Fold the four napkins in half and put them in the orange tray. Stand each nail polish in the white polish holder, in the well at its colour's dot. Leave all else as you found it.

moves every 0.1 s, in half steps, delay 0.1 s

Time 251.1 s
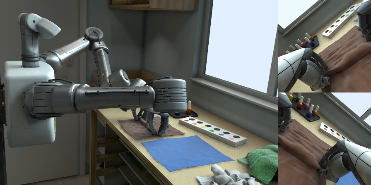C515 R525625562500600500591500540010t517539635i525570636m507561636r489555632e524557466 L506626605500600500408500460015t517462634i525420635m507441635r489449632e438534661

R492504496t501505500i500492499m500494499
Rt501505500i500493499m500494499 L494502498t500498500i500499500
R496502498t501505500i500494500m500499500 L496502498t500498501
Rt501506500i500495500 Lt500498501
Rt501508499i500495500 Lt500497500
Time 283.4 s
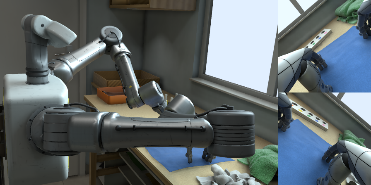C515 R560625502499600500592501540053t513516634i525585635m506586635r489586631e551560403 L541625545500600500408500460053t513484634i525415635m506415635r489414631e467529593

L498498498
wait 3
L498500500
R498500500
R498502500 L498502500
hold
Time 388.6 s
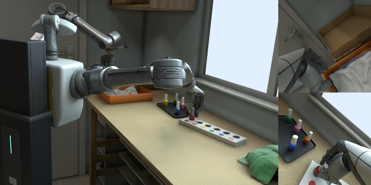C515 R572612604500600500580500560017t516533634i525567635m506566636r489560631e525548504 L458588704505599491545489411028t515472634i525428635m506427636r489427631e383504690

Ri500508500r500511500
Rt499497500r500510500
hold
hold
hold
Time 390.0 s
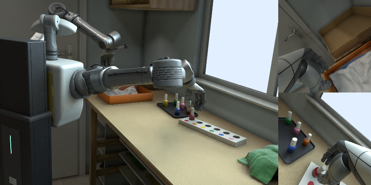C515 R572606604500600500580500560035t514525634i525577635m506576636r488577631e525548503 L458588704505599491545489411028t515472634i525428635m506427636r489427631e383504690

R500454538
R500464552
R500476560
R502486564
R502494566
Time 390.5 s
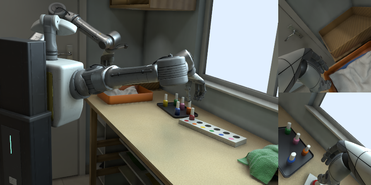C515 R573598614500600500580500560035t514525634i525577635m506576636r488577631e531546511 L458588704505599491545489411028t515472634i525428635m506427636r489427631e383504690

R502496564
R500500564
R500508562
R500520560
R500534550
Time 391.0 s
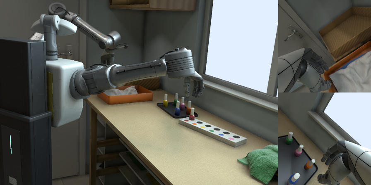C515 R574599632500600499580501560035t514525634i525577635m506576636r488577631e540541530 L458588704505599491545489411028t515472634i525428635m506427636r489427631e383504690

R500544536
R498546518
R498542506e506500516
R496532500
R496520500
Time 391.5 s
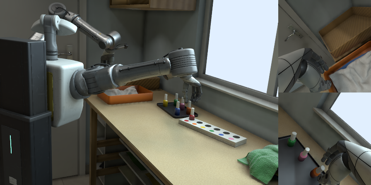C515 R575609639500600499580501560035t514525634i525577635m506576636r488577631e543542536 L458588704505599491545489411028t515472634i525428635m506427636r489427631e383504690

R498512498
hold
hold
hold
Rt501505500i500497500m500495500r500497500
Rt501506500i500495500m500494500r500495500
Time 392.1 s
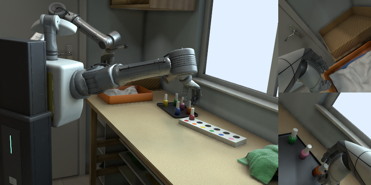C515 R575612639500600500580500560035t514525634i525577635m506576636r488577631e543542536 L458588704505599491545489411028t515472634i525428635m506427636r489427631e383504690

Rt501506500i500495500m500494499
Rt501505500i500495500m500494499r500495500
Rt501504500i500495500m500494500r500495500
Rt501504500i500495500r500495500
Rt501504500i500495500m500495500r500495500
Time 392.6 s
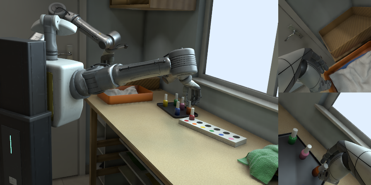C515 R575612639500600500580500560018t516533634i525569635m506566635r489569631e543542536 L458588704505599491545489411028t515472634i525428635m506427636r489427631e383504690

Rt501504500i500495500m500494500r500495500
Rt501504500i500495500m500494500r500495500
Rt500502500i500494500m500494500r500495500
Ri500499499m500499499r500494500
Rt501508498i499497499m500498499r500494500
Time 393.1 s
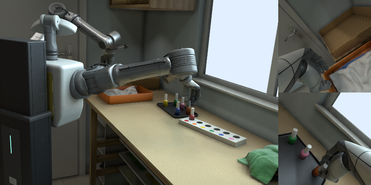C515 R575612639500600500580500560009t516535635i525563636m506560636r489562631e543542536 L458588704505599491545489411028t515472634i525428635m506427636r489427631e383504690

Rt501513496i499496498m500498498
Rt502515495i499493498m500496498
Rt501513495
Rt501509498i499493498m500495498r500499500
Rt500508498
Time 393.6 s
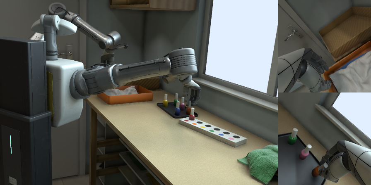C515 R575612639500600500580500560008t517538634i525564636m506561636r489556631e543542536 L458588704505599491545489411028t515472634i525428635m506427636r489427631e383504690

Rt501508498
Rt501510497i499494498
hold
hold
R496486500
R496472500
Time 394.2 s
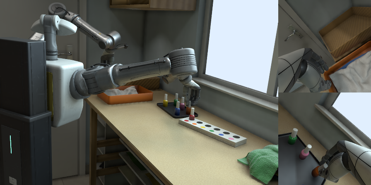C515 R575612639500600500580500560008t516537634i525563636m507561636r489556631e543542536 L458588704505599491545489411028t515472634i525428635m506427636r489427631e383504690

R496456500
R498442498
R498430494
R500426488
R500432478
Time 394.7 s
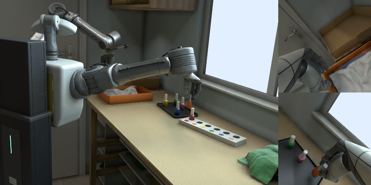C515 R574601639500600500580500560008t516537634i525563636m507561636r489556631e542541534 L458588704505599491545489411028t515472634i525428635m506427636r489427631e383504690

R502440466t501511497
R504454448t501512496i499493497
R506466436t501514496i498492497m500495498
R507480428t501514496
R505490428t501511497i499493498
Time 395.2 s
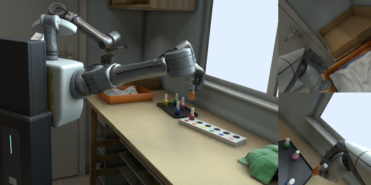C515 R576588626500600500580500560008t516538634i525563635m507561636r489556631e536542521 L458588704505599491545489411028t515472634i525428635m506427636r489427631e383504690

R505498428t501509497i499494498m500496498
R505500428t501509497
R507500428t501509497
R505502430t501510497e472526452
R505516432
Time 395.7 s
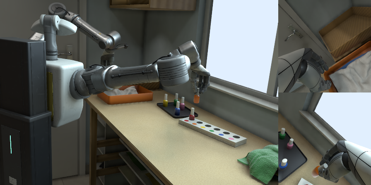C515 R578588608500600500580500560008t516537634i525563635m507561636r489556631e528548507 L458588704505599491545489411028t515472634i525428635m506427636r489427631e383504690

R506530436
R506544446 L498500500
R502550462
R500552478
R498546488
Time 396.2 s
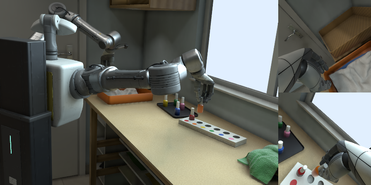C515 R580598595500600500580500560008t516537634i525563636m507561636r489556631e521551498 L458588704505599491545489411028t515472634i525428635m506427636r489427631e383504690

R498538494
R498528496
R496514498
hold
hold
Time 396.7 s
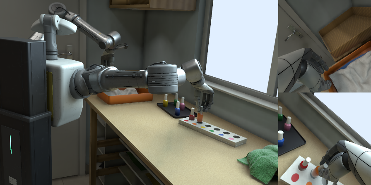C515 R580606593500600500580500560008t516537634i525563636m507561636r489556631e521551497 L459588704505599491545489411028t515472634i525428635m506427636r489427631e383504690

R498496500
hold
R500498500
R500500498
R498502498
R498504498
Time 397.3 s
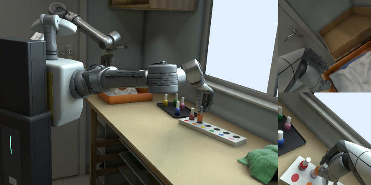C515 R580606593500600500580500560008t516537634i525563636m507561636r489556631e521551498 L459588704505599491545489411028t515472634i525428635m506427636r489427631e383504690

R498506500
R498508500e504506502
R498508500
R498508498
R496508498
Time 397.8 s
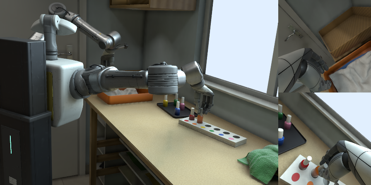C515 R581609594500600500580500560008t516537634i525563636m507561636r489556631e521552498 L459588704505599491545489411028t515472634i525428635m506427636r489427631e383504690

R496508500
R496508500
R498508500
R498504498
hold
